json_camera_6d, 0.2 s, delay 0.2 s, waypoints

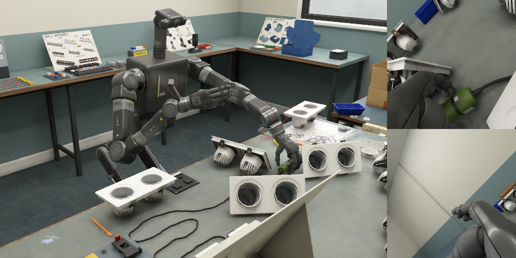R 113 -165 1662, 83 -34 45, 48 1 -88, 96, tips 15 -12 123, 21 106 124, 4 106 125, -13 107 122, -28 104 102. L 399 159 1723, -1 92 38, -78 -25 57, 57, tips 15 -11 124, 23 -83 126, 6 -83 125, -10 -40 66, -22 -39 60. Base. Camera 1572, 1 -93 -37
{"right": {"position": [0.113, -0.165, 1.662], "rotation": [-0.290, -0.942, -0.170, 0.482, 0.010, -0.876], "gripper": 0.096, "thumb": [0.015, -0.012, 0.123], "index": [0.021, 0.106, 0.124], "middle": [0.004, 0.106, 0.125], "ring": [-0.013, 0.107, 0.122], "little": [-0.028, 0.104, 0.102]}, "left": {"position": [0.399, 0.159, 1.723], "rotation": [-0.623, 0.291, -0.726, -0.782, -0.247, 0.572], "gripper": 0.057, "thumb": [0.015, -0.011, 0.124], "index": [0.023, -0.083, 0.126], "middle": [0.006, -0.083, 0.125], "ring": [-0.010, -0.040, 0.066], "little": [-0.022, -0.039, 0.060]}, "base": [0.000, 0.000, 0.000]}

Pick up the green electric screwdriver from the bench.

{"right": {"position": [0.114, -0.165, 1.662], "rotation": [-0.289, -0.942, -0.170, 0.482, 0.010, -0.876], "gripper": 0.096, "thumb": [0.015, -0.012, 0.123], "index": [0.021, 0.106, 0.124], "middle": [0.004, 0.106, 0.125], "ring": [-0.013, 0.107, 0.122], "little": [-0.028, 0.104, 0.102]}, "left": {"position": [0.399, 0.159, 1.723], "rotation": [-0.623, 0.291, -0.726, -0.782, -0.247, 0.572], "gripper": 0.046, "thumb": [0.015, -0.016, 0.124], "index": [0.023, -0.077, 0.126], "middle": [0.006, -0.076, 0.125], "ring": [-0.010, -0.040, 0.066], "little": [-0.021, -0.039, 0.059]}, "base": [0.000, 0.001, 0.000]}
